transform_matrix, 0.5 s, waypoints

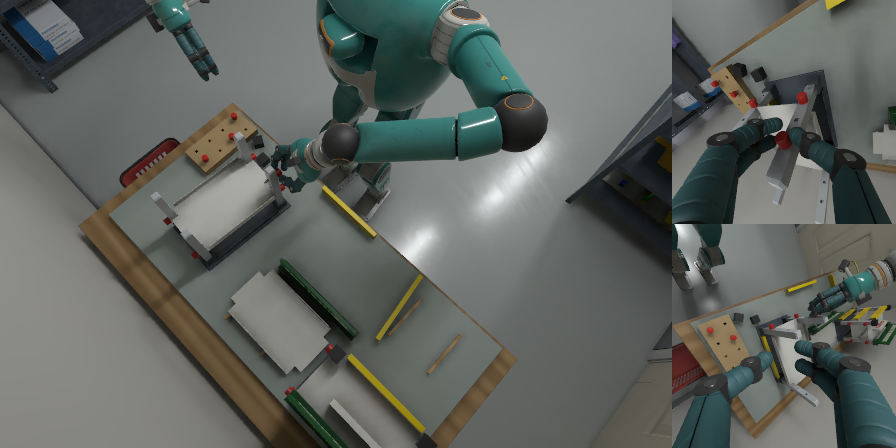R 468 -90 316, 4 60 -80, 28 76 59, 23, tips 0 -21 145, 12 20 147, -12 20 147. L 486 134 179, 26 -51 -82, 48 81 -35, 9, tips 0 14 145, 12 -9 145, -12 -15 147. Base. Camera 736 526 1092, -25 -23 -94, -70 72 1
right matrix: -0.958 0.284 0.042 0.468 0.252 0.758 0.601 -0.090 0.139 0.586 -0.798 0.316; gripper: 0.023; thumb: 0.000 -0.021 0.145; index: 0.012 0.020 0.147; middle: -0.012 0.020 0.147
left matrix: -0.839 0.479 0.258 0.486 0.304 0.806 -0.508 0.134 -0.451 -0.348 -0.822 0.179; gripper: 0.009; thumb: 0.000 0.014 0.145; index: 0.012 -0.009 0.145; middle: -0.012 -0.015 0.147
base: 0.000 0.000 0.000

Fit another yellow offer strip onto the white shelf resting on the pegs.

right matrix: -0.958 0.284 0.042 0.468 0.252 0.759 0.601 -0.090 0.139 0.586 -0.798 0.316
left matrix: -0.839 0.479 0.258 0.477 0.304 0.806 -0.508 0.140 -0.452 -0.347 -0.822 0.187; gripper: 0.023; thumb: 0.000 0.021 0.145; index: 0.012 -0.018 0.146; middle: -0.012 -0.020 0.147
